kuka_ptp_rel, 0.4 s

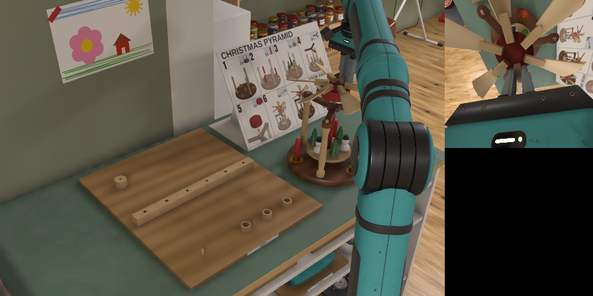R joints 65 9 73 2 98 45, 359 -612 256, 2 2 -100, 94 -33 1, 12. Camera -6 620 848, 43 -72 -55, -86 -52 0

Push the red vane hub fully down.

PTP_REL {A1 0.06, A2 0.09, A3 -0.10, A4 0.19, A5 0.16, A6 0.40}
GRIP(22.8)
